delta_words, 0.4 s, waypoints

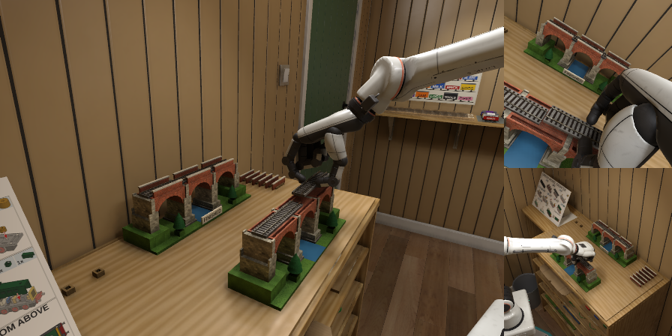R 143 277 709, -10 99 -10, -85 -3 53, 13, tips 24 42 155, 25 88 157, 9 64 89, -15 61 79, -32 59 72. Base. Camera 417, 1 32 95, 100 -2 0

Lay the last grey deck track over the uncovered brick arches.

R down 11 tipaway 0 close 13t501505498i501495498m500500500r500500500l501500500 B500500500
